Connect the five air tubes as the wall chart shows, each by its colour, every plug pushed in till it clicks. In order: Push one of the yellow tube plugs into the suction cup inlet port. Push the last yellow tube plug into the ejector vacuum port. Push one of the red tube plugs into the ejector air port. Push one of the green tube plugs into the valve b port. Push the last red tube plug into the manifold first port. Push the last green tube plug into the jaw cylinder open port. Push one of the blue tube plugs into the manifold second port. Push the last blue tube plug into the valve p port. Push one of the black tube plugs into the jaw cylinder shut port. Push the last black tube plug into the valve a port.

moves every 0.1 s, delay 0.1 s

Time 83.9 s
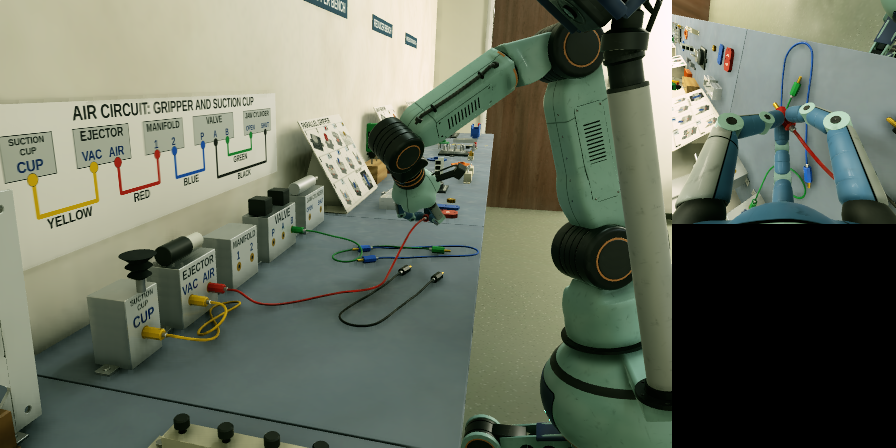C515 R546565519531566569469575442007t500492641i512504643m488504643e600484496

R457501472496458508500t500506497
R455502471498458507500m530491478
R452502470500459506500i470492479
R451502470502461504500
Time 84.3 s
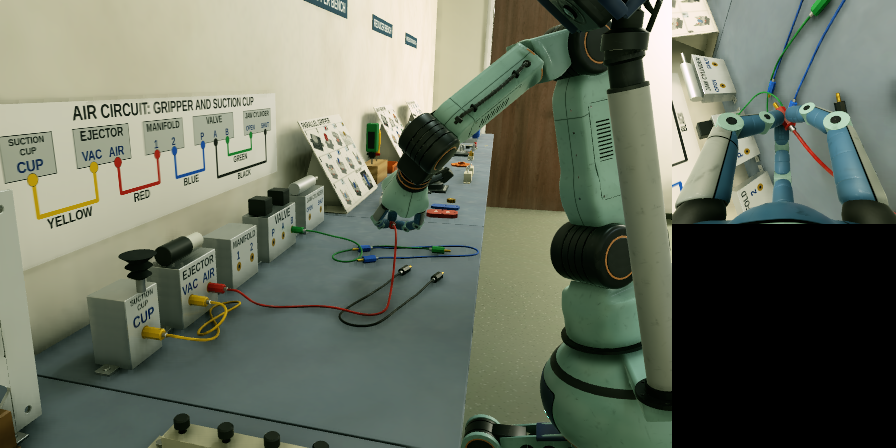C515 R525566507480569569503571430007t500491642i512504643m488504643e607483498

R451503470503463503500i470493478
R450503470504464503500t500506497
R450502471506465502500
R450502471508466502500
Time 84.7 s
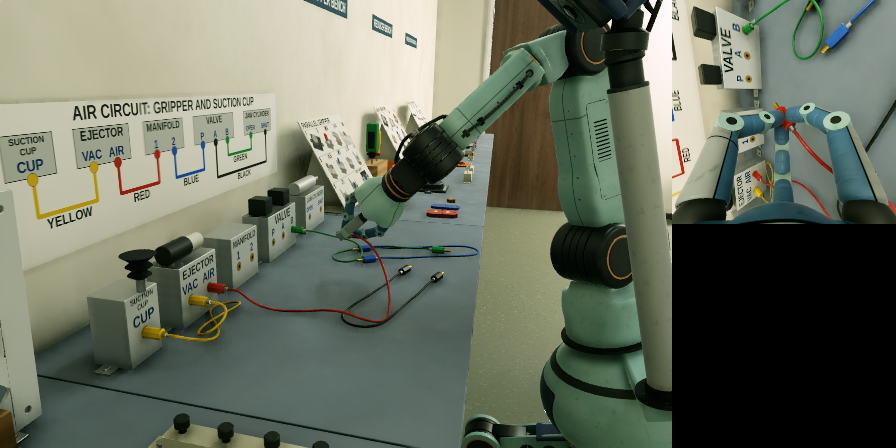C515 R499567491441564549539576448007t500491642i512504643m488504643e603484497

R452504473508469502500t500505497m531492477
R453507476508472501500
R457512484506478501500
R461519492505485501500
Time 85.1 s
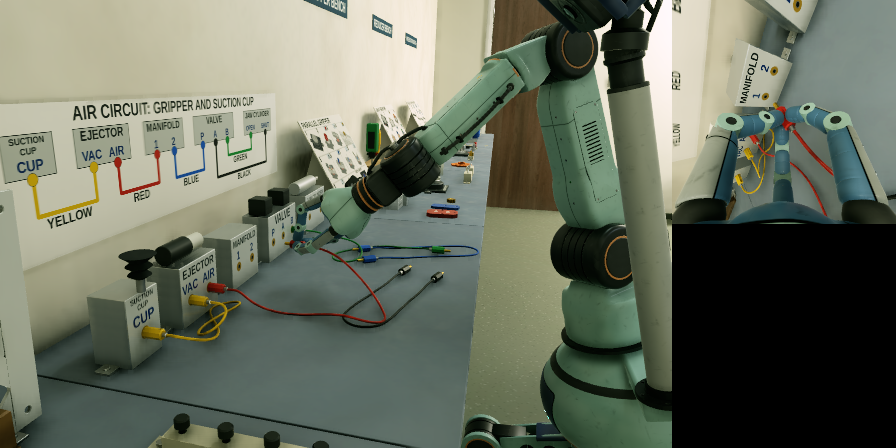C515 R481569481426560531554580474007t500491641i512504643m488504643e596485494

R469523498503491501500t500505498
R477523502i469492477
R485517505t500504498
R492510504
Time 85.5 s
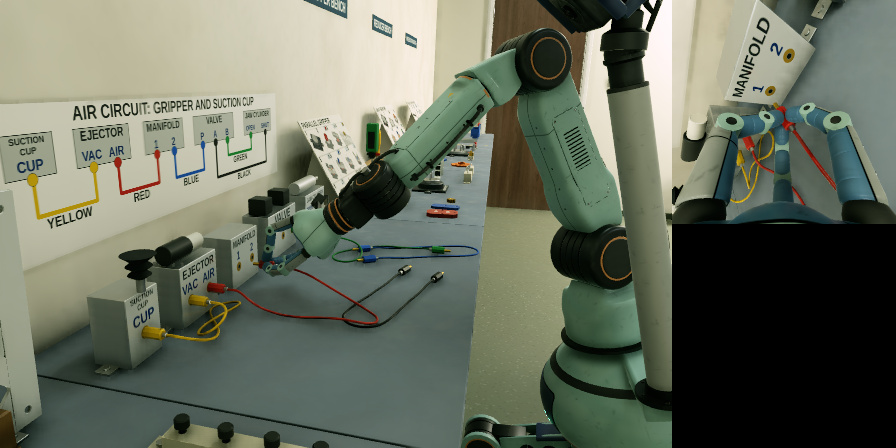C515 R469579480423558524556581483007t500491642i512504643m488504643e584490490

R497504502
Ri469493477
R499500500
hold
hold
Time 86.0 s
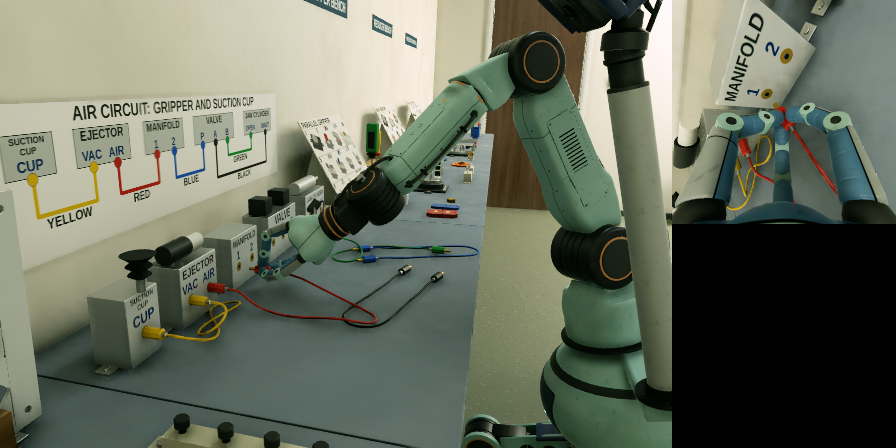C515 R467580481422558524555581483007t500491642i512504643m488504643e581491490

Rt500503499
hold
Rm531493477
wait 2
R498500501500499500500
